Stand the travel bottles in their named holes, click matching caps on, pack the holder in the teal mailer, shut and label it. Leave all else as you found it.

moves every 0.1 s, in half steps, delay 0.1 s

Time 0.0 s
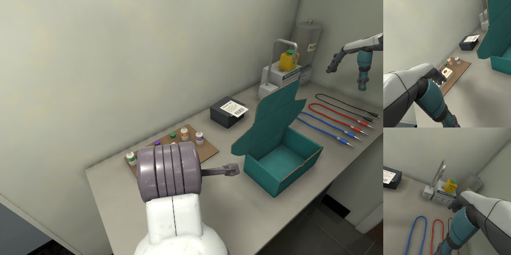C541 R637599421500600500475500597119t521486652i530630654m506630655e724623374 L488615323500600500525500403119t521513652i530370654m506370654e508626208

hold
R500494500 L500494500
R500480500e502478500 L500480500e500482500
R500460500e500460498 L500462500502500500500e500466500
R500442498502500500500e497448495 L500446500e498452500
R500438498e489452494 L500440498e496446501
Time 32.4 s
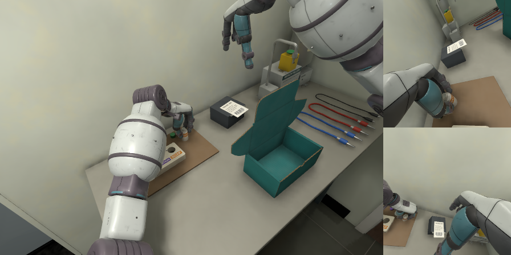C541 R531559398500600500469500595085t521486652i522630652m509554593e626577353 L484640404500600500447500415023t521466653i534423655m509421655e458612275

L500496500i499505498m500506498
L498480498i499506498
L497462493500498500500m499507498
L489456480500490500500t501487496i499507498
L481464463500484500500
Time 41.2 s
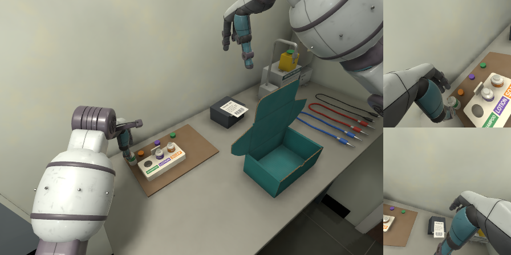C541 R531559398500600500469500595085t521486652i522630652m509554593e626576353 L433630374501600500531500405050t521477653i534407655m509407655e437614241

hold
hold
hold
hold
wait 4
L500514500
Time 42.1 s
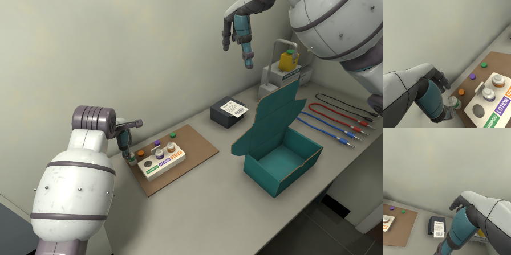C541 R531559398500600500469500595085t521486652i522630652m509554593e626576353 L433630374500600500531500405050t521477653i534407655m509407655e437614241

L500528500
L502538500
L502536500t500498500i500502500m500502500
L502534500t500494500i500505500m500505500
L500528498i500505500m500505500
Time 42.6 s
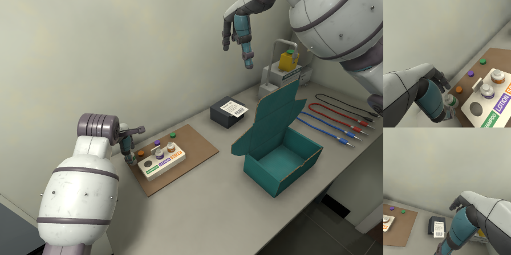C541 R531559398500600500469500595085t521486652i522630652m509554593e626576353 L434637374500600500531500405048t521476653i534408655m509408655e438616240

L500518498t500496500i500505500m500505500
Lt500497500i500505500m500505500
Lt500497500i500505500m501505500
Lt500497500i500505500m501505500
Lt500496500i500505500m500505500
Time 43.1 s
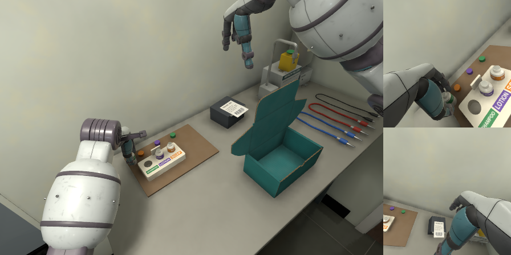C541 R531559398500600500469500595085t521486652i522630652m509554593e626576353 L434640374500600500531500405033t521470653i534417655m509417655e439617239

Lt500496500i500506500m500506500
Lt500496500i500506500m500506500
Lt500496500i500506500m500506500
Lt500497499i500502499m500502499
Lt501490497i499504498m499504497
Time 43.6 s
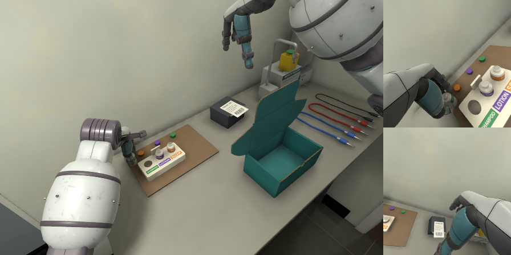C541 R531559398500600500469500595085t521486652i522630652m509554593e626576353 L434640374500600500531500405023t521467654i534424655m509423655e439617239

Lt502483495i499506497m499506496
L500496500t502482496i499508498m499507497
L500478500t501483496m500508497
L504460499500498500500t501484496
L521450493500494500500i498509497
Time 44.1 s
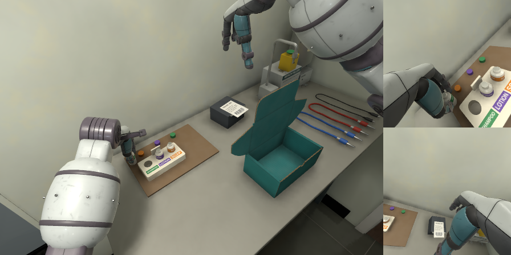C541 R531559398500600500469500595085t521486652i522630652m509554593e626576353 L434637374500600500531500405020t522464653i534423655m509423654e439617239

L543454484500488500500
L562474475500484500500
L573494470500480500500e509518493
L565508473498482500500
L547506483498486500500
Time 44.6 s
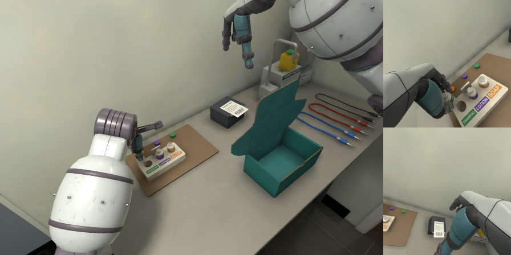C541 R531559398500600500469500595085t521486652i522630652m509554593e626577353 L446631369500600501543501410020t522464653i534424655m509423654e439618239

L524504491
hold
hold
L500500500
hold
hold
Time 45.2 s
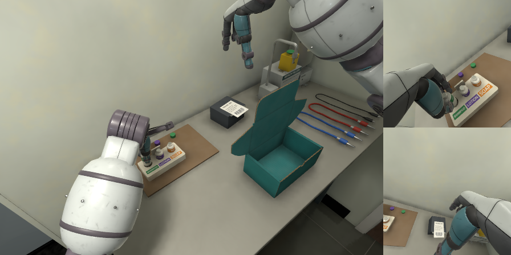C541 R531559398500600500469500595085t521486652i522630652m509554593e626577353 L451631367500600500547500412020t522464653i534424655m509423654e441620239

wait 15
L500504500
L502510500t500484496
L502514502
L502514502
L500512500
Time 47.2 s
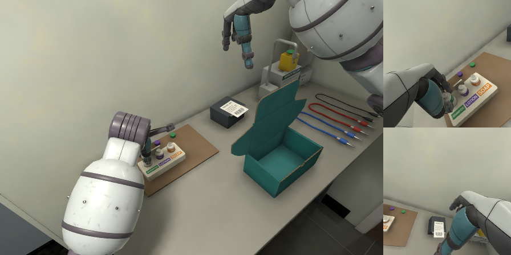C541 R531559398500600500469500595085t521486652i522630652m509554593e626577353 L451633367500600500547500412021t521465653i534424654m509423654e441621239

L500512500
L500512500
L500512500
L500512500
L500512500
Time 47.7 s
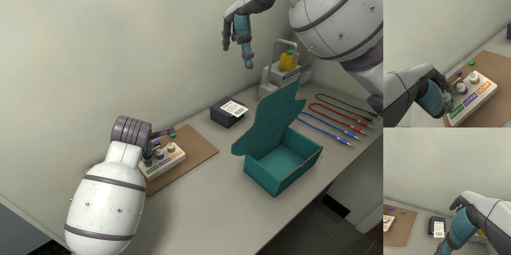C541 R531559398500600500469500595085t521486652i522630652m509554593e626577353 L451636367500600500547500412021t521465653i534424654m509423654e442622238

L500512500
L500512500
hold
hold
hold
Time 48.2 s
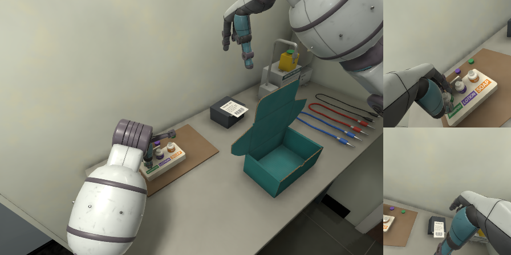C541 R531559398500600500469500595085t521486652i522630652m509554593e626577353 L451639367500600500547500412021t521465653i534424654m509423654e442623237

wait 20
Lt500490498i499505499m500504499
Lt500498500i500501500m500501500
Lt500501500i500499500m500499500
hold
Li500499500
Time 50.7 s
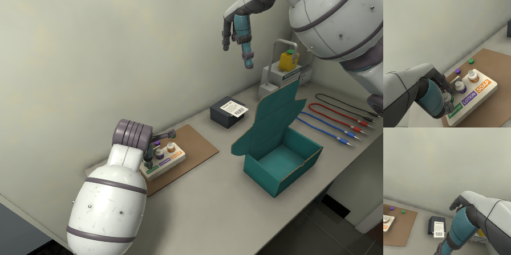C541 R531559398500600500469500595085t521486652i522630652m509554593e626577353 L451639367500600500547500412024t521466653i534422655m509422655e442623237

Lt500501500i500499500m500499500
Lt500504500i500496500m500496500
Lt500506500i499491500m500492500
Lt500504500i499494500
Lt501500500m500497500
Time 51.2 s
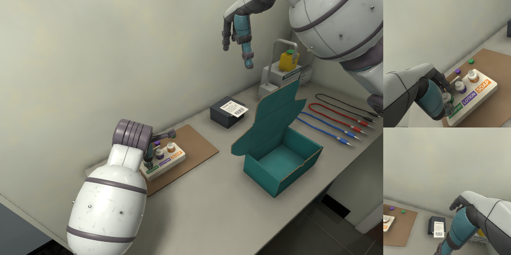C541 R531559398500600500469500595085t521486652i522630652m509554593e626577353 L451639367500600500547500412035t521471653i534415655m509416655e442623237

L500492500
L500470500t500498500
L501448504500504500500t500501500i500498500m500499500
L502438512500510500500t500501500
L503448521500520500500i500499500
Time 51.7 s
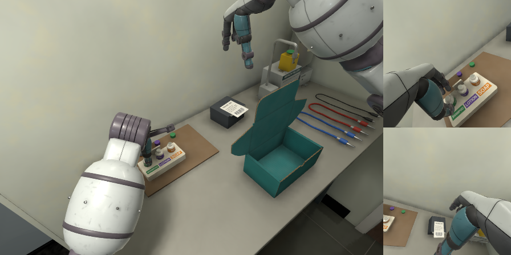C541 R531559398500600500469500595085t521486652i522630652m509554593e626577353 L451632368500600500545500411037t521471653i533413655m509414655e441621239

L502470531500528500500
L501488535500534498500
L502498539500538498500
L502500541500540500500
L504500541502540500500
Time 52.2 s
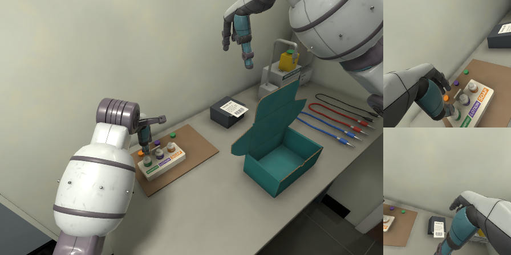C541 R531559398500600500469500595085t521486652i522630652m509554593e626577353 L452627376500600499520499402038t521471653i533413655m509413655e440616245

L504500539502538500500
L504500539500538498500
L504500541500538498500
L502500541500538498500
L502500539502540500500
